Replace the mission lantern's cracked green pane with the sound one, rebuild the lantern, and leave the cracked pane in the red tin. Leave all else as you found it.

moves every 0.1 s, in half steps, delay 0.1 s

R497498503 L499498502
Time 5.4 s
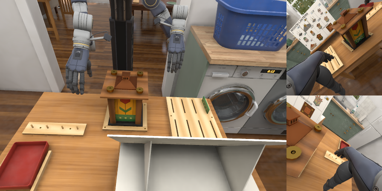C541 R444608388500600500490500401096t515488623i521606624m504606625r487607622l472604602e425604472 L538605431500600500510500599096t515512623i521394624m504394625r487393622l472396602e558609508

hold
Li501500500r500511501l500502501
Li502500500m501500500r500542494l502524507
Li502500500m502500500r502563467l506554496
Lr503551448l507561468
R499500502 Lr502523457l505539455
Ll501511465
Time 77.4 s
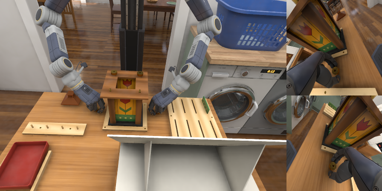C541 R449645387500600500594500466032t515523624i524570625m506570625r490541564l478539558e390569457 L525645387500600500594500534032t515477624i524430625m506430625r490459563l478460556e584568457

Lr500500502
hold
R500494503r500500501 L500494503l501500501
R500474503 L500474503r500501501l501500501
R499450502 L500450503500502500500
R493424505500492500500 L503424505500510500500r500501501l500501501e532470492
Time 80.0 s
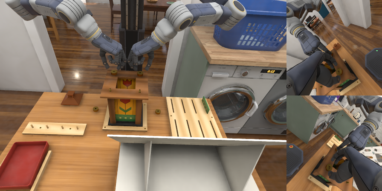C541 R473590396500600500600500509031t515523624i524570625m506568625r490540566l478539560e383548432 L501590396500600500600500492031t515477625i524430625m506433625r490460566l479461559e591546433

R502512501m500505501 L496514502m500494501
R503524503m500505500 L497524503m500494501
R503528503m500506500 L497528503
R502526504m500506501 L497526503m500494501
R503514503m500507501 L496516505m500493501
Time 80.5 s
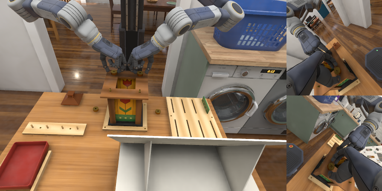C541 R473596395500600500600500508031t515523624i524570625m506568625r490540566l478539560e384551434 L501596395500600500600500492032t515477625i524430625m507432625r490460566l479461559e590549435

hold
R505498504 Lm500493500
Rt500505500i500496500m500496500 Lt500494500i500504501m500504500
Rm500495500 Lm500505500
Ri500496500m500495500 Lt500494500i500505500m500505500
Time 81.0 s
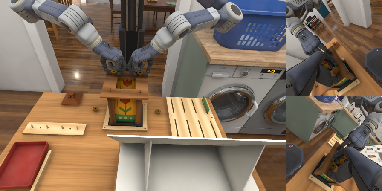C541 R473597395500600500600500508025t515526624i524567625m506566625r490540566l478539560e384551434 L501597396499600500600501492025t515473625i524433626m506434626r490460566l479461559e590549435

Rt500499500i500495500m500496500 Lt500496499m500502499
Rt500503499i500499500m500499499 Lt502485495i499507497m500506497r500500498l500500499
Rt501515496i499495498m499494497r500500498l501500498 Lt502478493i498510497m500509496r500500497l500500497
Rt502520495i499494498m499493497r500500497 Lt502477492i498510497m499509496l501500497
Rt502518495i499494498l501501497 Lt503475490i498512496m499511495r500500497
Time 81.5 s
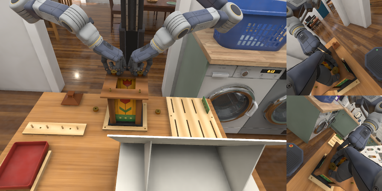C541 R473597395500600500600500509020t515528624i524564625m506563624r490540564l479539558e385551434 L501597396500600500600500491019t515470624i524436625m506436624r490460563l479461557e590549434

Rt502520494i499492498m500492497r500500497 Lt504473489i498513496m499512495r500500497l501499498
Rt503523492i498490497m500490496r500500497l501500497 L499498502500500500500t504470487i498514495m500513494l500500498
Rt503527490i498488496m500488495r500500497l500500498 Lt504467485i498516494m500515493r500500497l500500498
Rt504530488i498487495m500486494r500500497l500500498 Lt504466485i497517494l500500498
Rt504533486i498485495m499485493r500500497l500500498 Lt504467485i497516494r500499497l500499498
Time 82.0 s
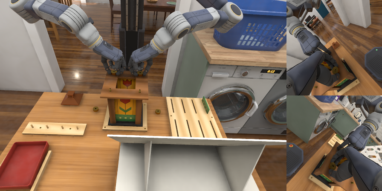C541 R473597395500600500600500509019t515529624i524563625m506562624r490540560l479540555e385551434 L501597395500600500600500491018t515469624i524437625m507437624r490460560l479461554e590549434

R500498503500478500500l500501498 L499498502500478500500t504470487i497514495m499513494l500499498
R500500503500440500500t504531487i497487495m499486494r500501498l500501498e527478450 L500498503500440500500t503472489i498513496m499512495r500499498
R500500503500414500500t503525490i498489496m500489495r500501498l500501498 L500500503500414500500t503474490i498512496m499511496r500499498l500499499
R500500503500406500500t501520493i498491497m501491496 L500500503500406500500t502478493i498510497m499509497l500499499
R500500503500406500500t500522492i499490497r499501499l500501499e566464427 L499498502500404500500t503477491i498511496m500510496r500499499
